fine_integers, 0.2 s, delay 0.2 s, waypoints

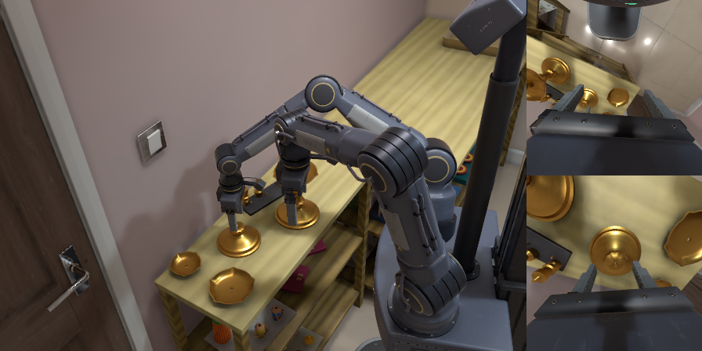R 598 -122 876, 0 0 -100, -7 100 0, 66. L 375 26 1100, 0 0 -100, 0 100 0, 110. Base. Camera 157 971 1970, 24 -74 -62, -97 -24 -7
59819,-12208,87563,1026,-31362,-20,6599,37532,2599,110023,1,-31395,-11,11000,0,0,0

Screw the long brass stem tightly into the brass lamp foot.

57989,-17554,92752,4734,-31023,-21,6599,37521,2512,110029,6,-31411,-12,11000,-19,20,0
